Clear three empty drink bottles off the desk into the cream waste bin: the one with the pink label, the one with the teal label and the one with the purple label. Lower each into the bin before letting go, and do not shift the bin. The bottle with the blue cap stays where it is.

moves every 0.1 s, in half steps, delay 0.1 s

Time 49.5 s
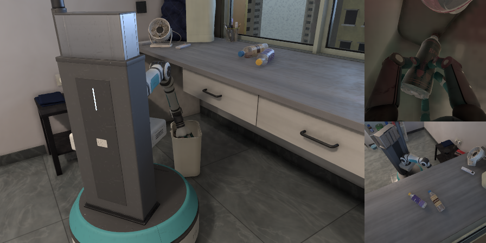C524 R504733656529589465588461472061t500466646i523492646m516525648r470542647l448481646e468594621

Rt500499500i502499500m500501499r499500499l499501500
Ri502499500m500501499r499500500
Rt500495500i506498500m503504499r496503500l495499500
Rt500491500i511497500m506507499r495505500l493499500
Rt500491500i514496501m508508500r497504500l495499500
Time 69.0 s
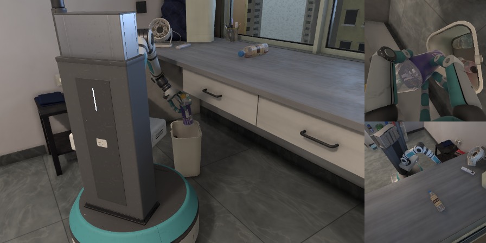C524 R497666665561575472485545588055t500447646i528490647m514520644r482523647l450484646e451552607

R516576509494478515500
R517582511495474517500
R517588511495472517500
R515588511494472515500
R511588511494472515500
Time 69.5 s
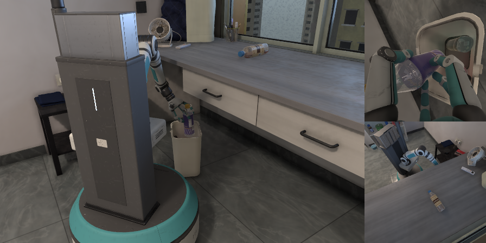C524 R502689668555581481459546578055t500447646i528490647m514520644r482523647l450484646e456563613

R510588513496472516500
R507588514496472516500
R507588514494474515500
R508582512496480516500
R507574509498484516500
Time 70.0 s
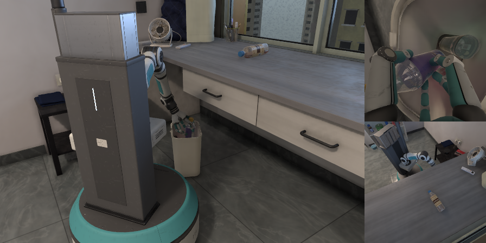C524 R504714672547587488435544562055t500447646i528490647m514520644r482523647l450484646e461579619

R504564506498490516500
R504556502498494514500
R501546498501496513500
R498538495501498513500
R498530495500500511500
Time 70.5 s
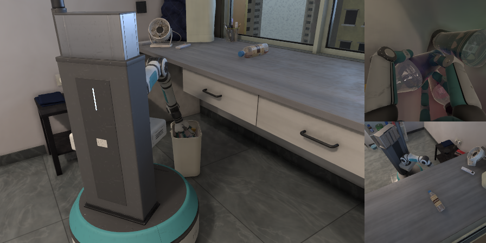C524 R504730673535593490425535556055t500447646i528490647m514520644r482523647l450484646e466591621

R500524496501500509500
R499512497
hold
R500498500
hold
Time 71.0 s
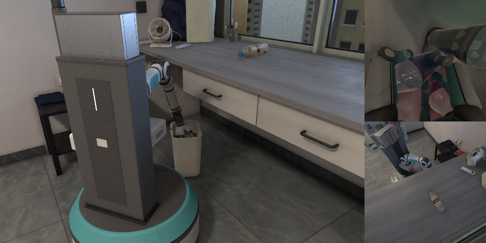C524 R504735672530595490423531556055t500447646i528490647m514520644r482523647l450484646e467593621

Rt500506500i488504495m500499500r506491496l511500499
Rt500502500i496501499r502497499l504500500
Rt500499500i501500500m500501500r500501500l499500500
Rm501501500
Rt500499500r500500499l500499500
Rt500499500i501500500m501502500r500500499l500499500
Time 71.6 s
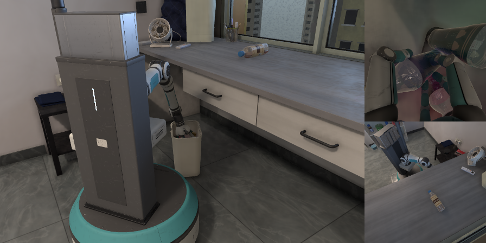C524 R504735672530595490423531556059t500445646i530489647m515521645r481525647l448485646e467593621

R500494500t500499500m501502500r499501500l500498500
R501480503500500496500t500499500
R500460504500500489500l500498500
R501438503501502481500i502500500m502502501r499501500
R500420500503506477500t500501500i504499499m504505501r498504500l501500500
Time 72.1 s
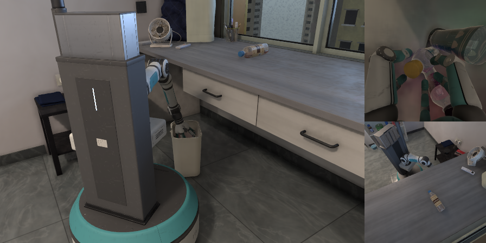C524 R504727673538592490426537556062t500444646i531489647m516523645r480526647l448483646e465587621

R496410494505512478500i507498499m507509501r496506499l501501500
R492406488504518480500t500502500i510498499m508511501r495509499l502501500
R492404484505524483500t500502500i511497500m508511501r494510500l503501500
R492404484506528485500t500503500i509498500m506509500l503501500
R494404484506530485500t500503500m504505500l503501500
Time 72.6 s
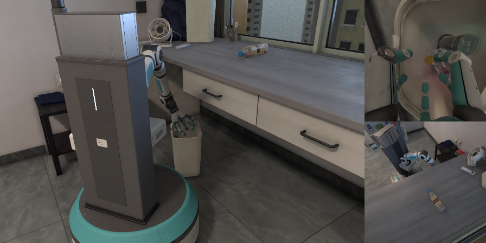C524 R503701670551585486445545571079t500446646i543486646m526536646r474537646l451484646e458569616

R491404485506530485500t500503500m502503500r498502500l503501500
R486408486506528485500t500503500l503501500
R488418488504524486500t500503500l503501500
R492450492501516492500t500503500
hold
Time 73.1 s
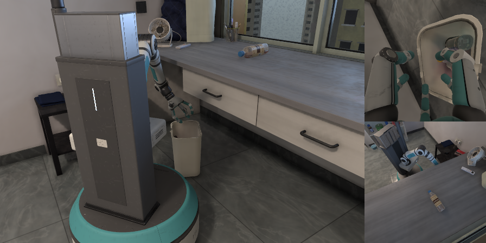C524 R500680666557579478468546583080t500451646i545485646m528538646r472538646l454485646e454557610

R501498498
hold
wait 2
R502500501
hold
hold
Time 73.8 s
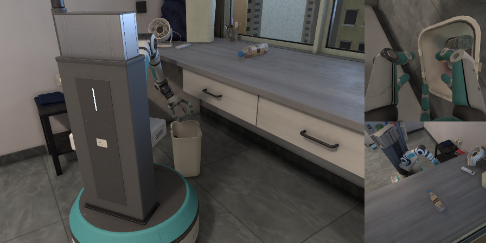C524 R500680667557579477469546583079t500452646i545485646m528538646r472539646l455485646e454557610

R501498498
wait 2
R496468494502508494500t500496500i504499500m503504500r497504500l496499500
R489438491505518489500t500493500i508497500m505507500r495507500l492498500
R487430490505520487500t500490500i510497500m507509500r494509500l489497500
R489440489505518489500t500489500i511496500m507510500r493509500l488496500
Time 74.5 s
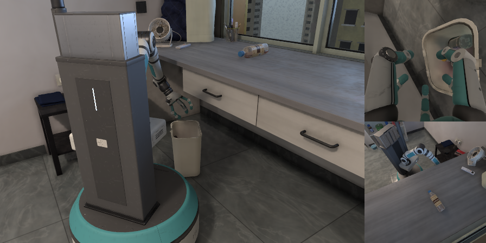C524 R498670665560576474480546587093t500445646i551483646m532544646r468544647l449484647e452553607

R494464493503510493500t500488500i511496500m507510500r493510500l489496500
Rt500488500i512496500m507510500r493510500l489496500
R501498498t500489500i512496500m507510500r493510500l489496500
Rt500489500i512496500m507510500r493510500l488496500
Rt500488500i511496500m507509500r493509500l488496500
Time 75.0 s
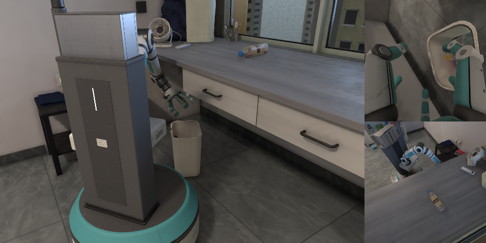C524 R498665664561574472486545588128t500428646i568478647m542558647r458558647l432478647e451551606

Rt500489500i509497500m506508500r494508500l490497500
hold
Rt500498500
hold
hold
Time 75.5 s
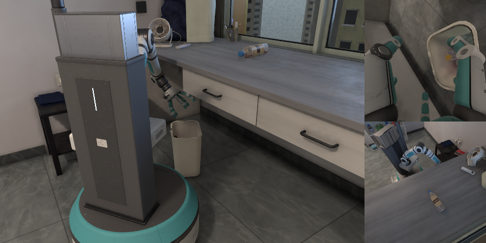C524 R498665664561574472486545588148t500418646i577475647m548566647r452566647l422475647e451551606

hold
R501498498
hold
hold
hold
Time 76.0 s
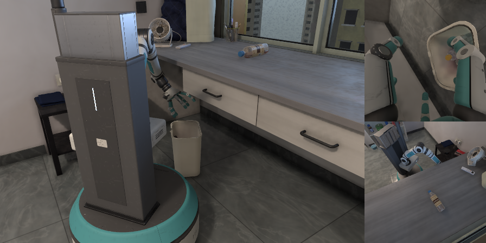C524 R498665664561574472486545588148t500418646i577475647m548566647r452566647l422475647e451551606

hold
hold
hold
hold
hold
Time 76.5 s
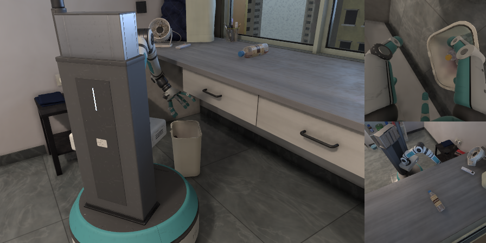C524 R498665664561574472486545588148t500418646i577475647m548566647r452566647l422475647e451551606

done
